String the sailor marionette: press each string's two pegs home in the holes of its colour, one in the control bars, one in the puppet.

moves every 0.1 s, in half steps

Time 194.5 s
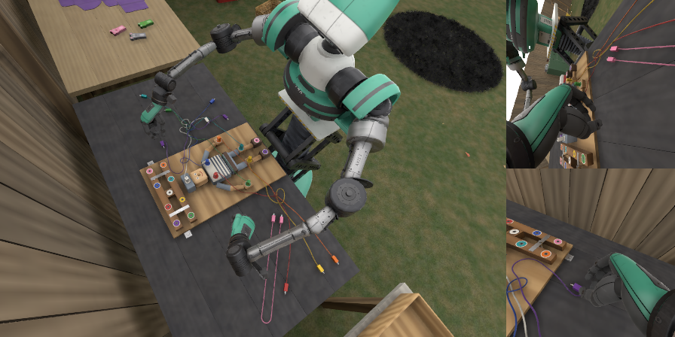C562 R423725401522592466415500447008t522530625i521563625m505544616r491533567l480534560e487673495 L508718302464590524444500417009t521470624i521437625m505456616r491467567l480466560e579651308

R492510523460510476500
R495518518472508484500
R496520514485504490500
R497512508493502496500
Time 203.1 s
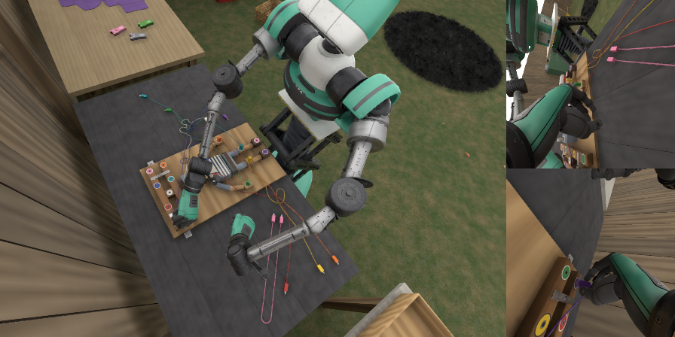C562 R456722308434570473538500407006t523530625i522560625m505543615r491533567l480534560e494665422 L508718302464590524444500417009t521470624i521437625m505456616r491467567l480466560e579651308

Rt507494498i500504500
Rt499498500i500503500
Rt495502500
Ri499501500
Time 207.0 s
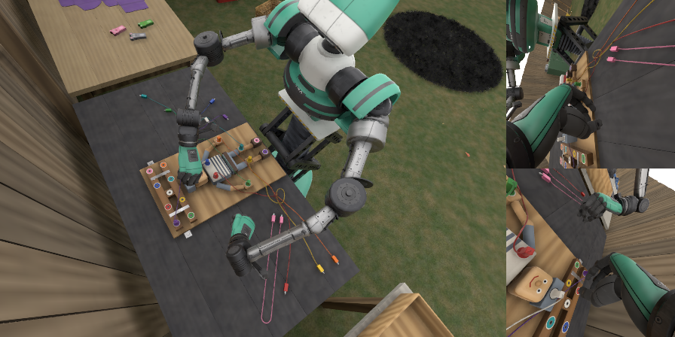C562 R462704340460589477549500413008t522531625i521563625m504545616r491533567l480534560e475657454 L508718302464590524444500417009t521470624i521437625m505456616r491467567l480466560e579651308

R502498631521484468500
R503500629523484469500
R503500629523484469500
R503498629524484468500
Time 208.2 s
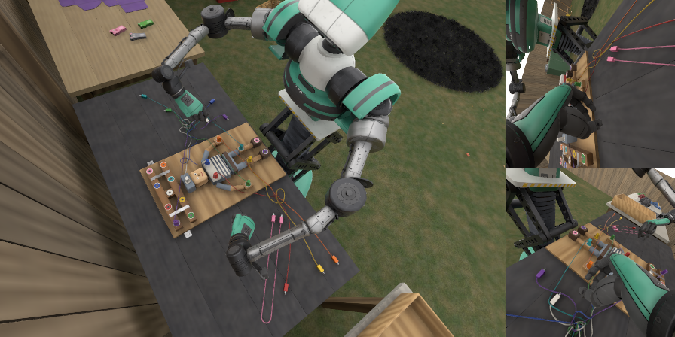C562 R468710420520595523575500434008t522531625i521563625m504545616r491533567l480534560e478655493 L508718302464590524444500417009t521470624i521437625m505456616r491467567l480466560e579651308

R503560615530484477500e508506517
R503562612530484477500e508510510
R505562609529484478500e507514507
R506554597527488482500
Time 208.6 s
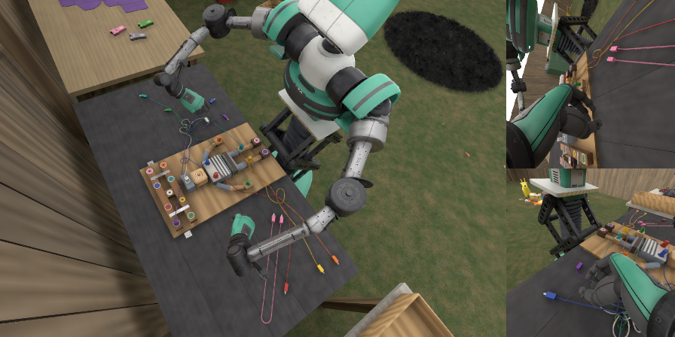C562 R469722443531585543581500442008t522531625i521563625m504545616r491533567l480534560e479657496 L508718302464590524444500417009t521470624i521437625m505456616r491467567l480466560e579651308

R504546582522490485500
R502532559514492490500
R502522540508494496500
R503510521
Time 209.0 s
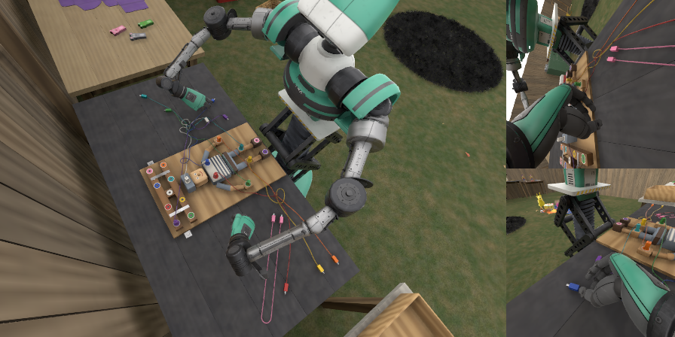C562 R470727454534579551584499445008t522531625i521563625m504545616r491533567l480534560e480659497 L508718302464590524444500417009t521470624i521437625m505456616r491467567l480466560e579651308

R502504508
hold
R500500500
hold
R503508507
R510522518
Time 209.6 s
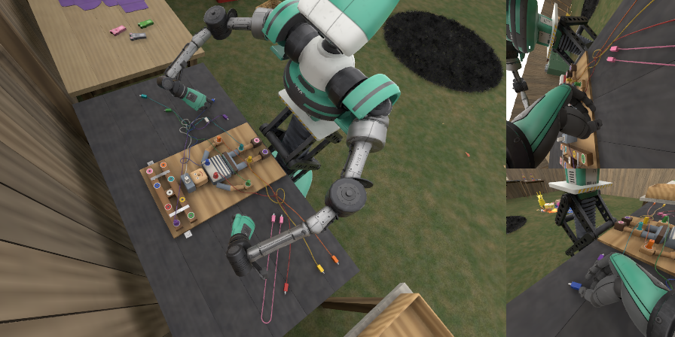C562 R470729456533579552584500446008t522531625i521563625m504545616r491533567l480534560e481659497 L508718302464590524444500417009t521470624i521437625m505456616r491467567l480466560e579651308

R513532523
R513532520
R510524514
R505514511
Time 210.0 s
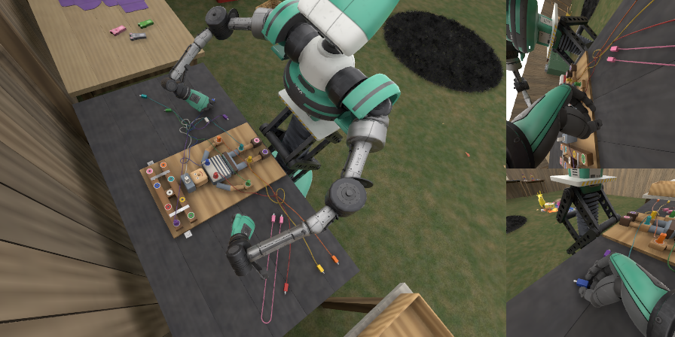C562 R473735459533579552584500446008t522531625i521563625m504545616r491533567l480534560e482660499 L508718302464590524444500417009t521470624i521437625m505456616r491467567l480466560e579651308

R504508505
hold
Rm500501501
Rm500503502
Rm500504503
Rm500505504
Rt499503500i500497500
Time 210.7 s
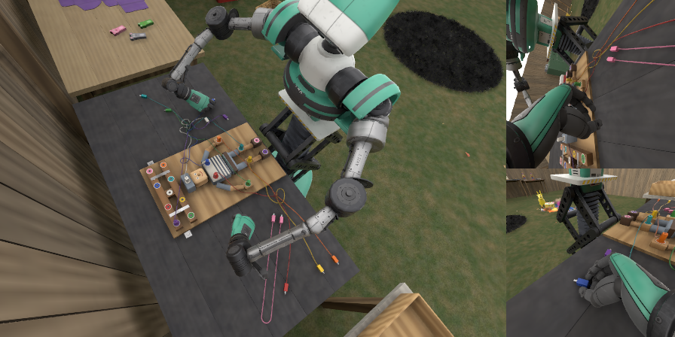C562 R473735460533579552584500446008t522531625i521563625m505544615r491533567l480534560e482660499 L508718302464590524444500417009t521470624i521437625m505456616r491467567l480466560e579651308

Rt499505500i500496500m500505504
Ri500496500m500505504
Ri500496500m500506504
R501502503501498498500t500504500m499506504
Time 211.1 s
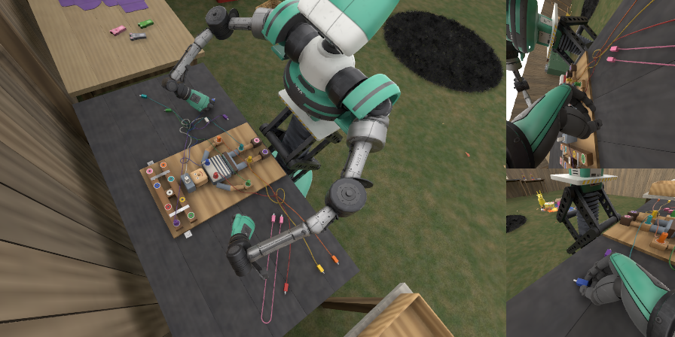C562 R473735460533579552584500446003t521534625i521560626m505544616r491533567l480534560e482660499 L508718302464590524444500417009t521470624i521437625m505456616r491467567l480466560e579651308

Rt500505500i501496500
Rt501506500
Rt501507498i501495499m499504503
Ri499492498m500503503
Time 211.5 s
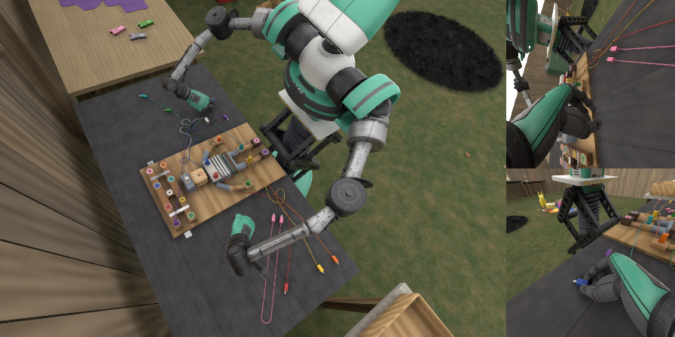C562 R473735460533579552584500446002t521536625i523560627m505545616r491533567l480534560e482660499 L508718302464590524444500417009t521470624i521437625m505456616r491467567l480466560e579651308

Rt501505497m500502502
hold
hold
hold
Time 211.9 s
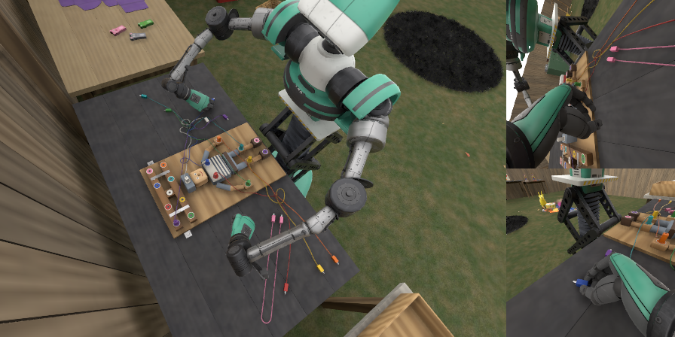C562 R473735460533579552584500446002t521535625i522559627m505545616r491533567l480534560e482660499 L508718302464590524444500417009t521470624i521437625m505456616r491467567l480466560e579651308

R499480497499502502500
R498454489496502502500
R489426469487504508500t500502500m500498499
R482414447478508515500t500503500
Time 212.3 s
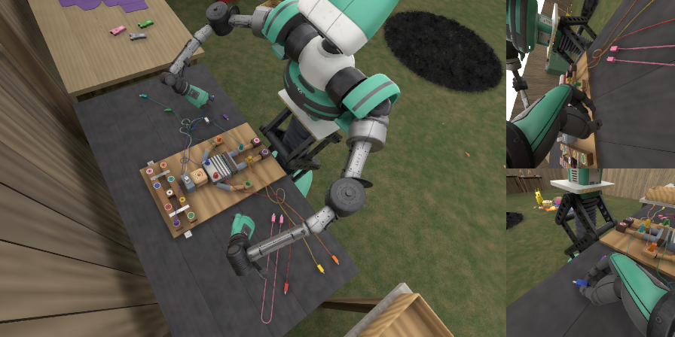C562 R471725456531583547583500445003t521533625i521558626m505545617r491533567l480534560e482657502 L508718302464590524444500417009t521470624i521437625m505456616r491467567l480466560e579651308

R475408426470510521500t500504500
R470414411466512523500t502508499e493470503
R466428399465512525500t502510498e489476491
R464444390466512526500t502512497
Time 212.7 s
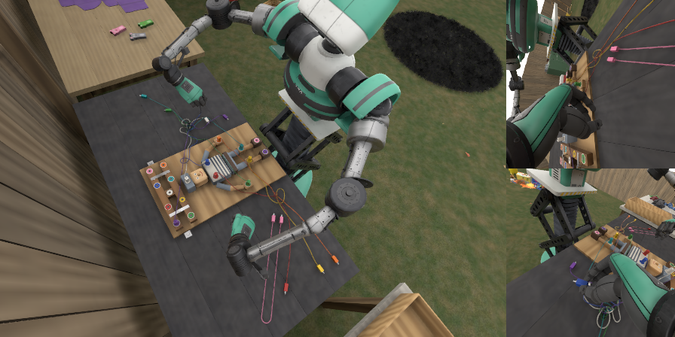C562 R464710436519595524579500438002t522534626i522558627m505544616r491533567l480534560e482651503 L508718302464590524444500417009t521470624i521437625m505456616r491467567l480466560e579651308

R462464384466512526500
R461482381467512528500
R459494380467514528500
R458498379466514530500
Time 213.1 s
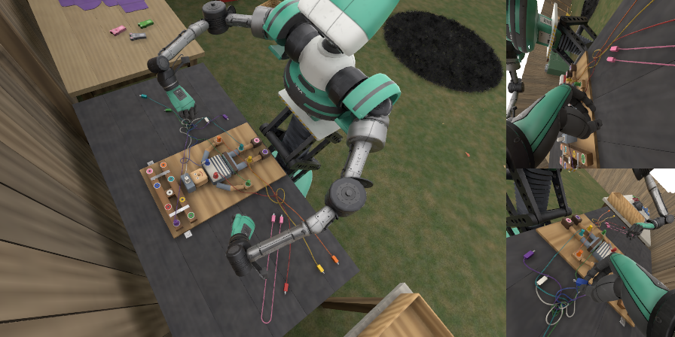C562 R456707412502600502573500432001t522536625i522559627m505544616r491533567l480534560e478653496 L508718302464590524444500417009t521470624i521437625m505456616r491467567l480466560e579651308

R459500377467514531500e485512457
R462500377467512531500e486510452
R461500378469512532500
R459502377469512532500
